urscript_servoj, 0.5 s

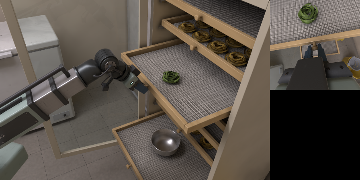R joints -43 112 60 59 1 -72 -2, 567 496 512, 45 46 -77, 71 -71 0, 22. Camera 779 -225 1111, -25 73 -63, 95 32 0
servoj([-0.7580, 1.9472, 0.060, 0.059, 0.0233, -1.2482, -0.0264])
rq_move(197)

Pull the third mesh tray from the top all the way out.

servoj([-0.7516, 1.9968, 0.026, 0.025, 0.0257, -1.2992, -0.0306])
rq_move(252)
